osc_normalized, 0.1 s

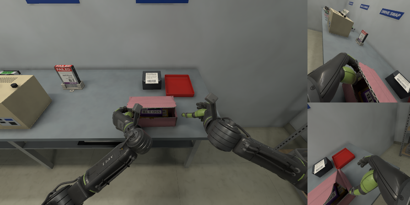R 481 -190 121, 65 49 -58, 56 -83 -7, 80, tips 15 0 125, 24 95 125, 6 94 125, -10 41 66, -21 39 59. L 524 90 93, 88 -20 -43, -22 -98 -1, 0, tips 16 -39 124, 23 -53 125, 7 -51 125, -10 -43 56, -22 -42 51. Base. Head -3 44. Camera 102 -6 543, 72 -4 -70, -5 -100 0

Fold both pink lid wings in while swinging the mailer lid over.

[0.120, 0.031, 0.018, -0.009, 0.121, 0.131, -0.67, 0.000, 0.000, 0.000, 0.000, 0.000, 0.000, 0.000, 0.000, 0.000, 0.000, 0.000, 0.000, 0.000, 0.000, 0.000, 0.000, 0.000, 0.000, 0.000, 0.000, 0.000, 1.00, 0.000, 0.000, 0.000, 0.000, 0.000, 0.000, 0.000, 0.000, 0.000, 0.000, 0.000, 0.000, 0.000, 0.000, 0.000, 0.000, 0.000, 0.000, 0.000, 0.000]
